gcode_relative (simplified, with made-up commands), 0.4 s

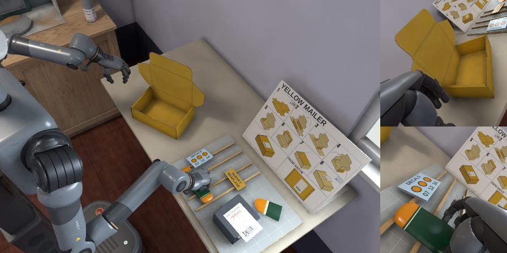R 429 -356 870, 1 0 -100, 98 -19 1, 35, tips 16 11 115, 27 80 115, 6 44 73, -13 40 64. L 493 188 1004, 1 0 -100, -82 57 -1, 36, tips 16 -20 123, 26 -73 124, 6 -73 124, -15 -73 121. Base. Camera 21 -731 2019, 41 42 -81, 71 -70 0

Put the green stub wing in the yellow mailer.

T1 G91 G1 X0.1 Y0.0 Z5.7 A0.0 B0.0 C0.0 S19.7
T1 M100 (thumb) 0.6 1.5 -0.4
T1 M100 (middle) 0.0 0.1 -4.0
T1 M100 (ring) -0.1 0.1 -3.9
